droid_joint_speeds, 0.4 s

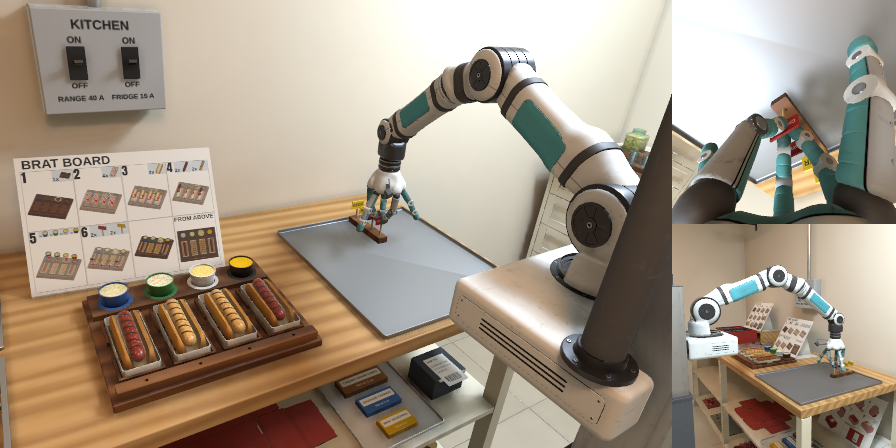R joints 8 58 69 0 53 -8, 722 -93 74, 0 0 -100, 100 0 0, 1, tips 0 -6 146, 99 -32 140, 6 7 147, -6 8 147, -98 -32 141. Torso joints 762. Base. Camera -286 756 688, 74 -51 -44, -53 -84 9

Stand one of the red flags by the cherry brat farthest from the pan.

[-0.01, -0.17, 0.06, 0.00, 0.10, 0.01, 1.00, 0.000, 0.000, 0.000, -0.015, 0.004, 0.009, 0.000, 0.000, 0.000, 0.000, 0.000, 0.000, 0.006, 0.002, 0.004, 0.000, 0.000, 0.000, 0.000]
